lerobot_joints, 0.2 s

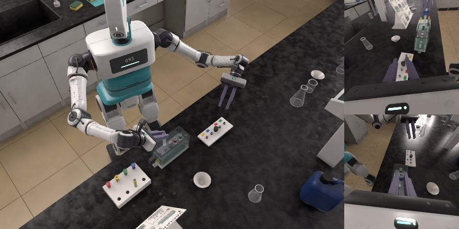R joints 76 21 -56 60 -68 88 -66, 549 -9 224, -19 76 -62, 97 23 0, 15. L joints 20 47 18 93 -89 93 -49, 509 370 187, 48 -66 -57, -81 -59 0, 28. Torso joints 360. Base. Camera 1233 -341 1357, -54 30 -79, 47 88 1
{"right_j1.pos": 75.9, "right_j2.pos": 21.2, "right_j3.pos": -55.7, "right_j4.pos": 59.9, "right_j5.pos": -68.1, "right_j6.pos": 88.1, "right_j7.pos": -66.0, "right_grip.pos": 11, "left_j1.pos": 19.9, "left_j2.pos": 47.4, "left_j3.pos": 18.1, "left_j4.pos": 92.6, "left_j5.pos": -89.1, "left_j6.pos": 93.1, "left_j7.pos": -49.2, "left_grip.pos": 22, "t1.pos": 359.9, "forward.pos": 0.0, "left.pos": 0.0, "turn_left.pos": 0.0}

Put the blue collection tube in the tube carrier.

{"right_j1.pos": 73.9, "right_j2.pos": 20.8, "right_j3.pos": -56.0, "right_j4.pos": 60.2, "right_j5.pos": -68.6, "right_j6.pos": 86.6, "right_j7.pos": -67.2, "right_grip.pos": 0, "left_j1.pos": 19.8, "left_j2.pos": 47.4, "left_j3.pos": 18.1, "left_j4.pos": 92.6, "left_j5.pos": -89.0, "left_j6.pos": 93.1, "left_j7.pos": -49.2, "left_grip.pos": 22, "t1.pos": 360.0, "forward.pos": 0.0, "left.pos": 0.0, "turn_left.pos": 0.0}
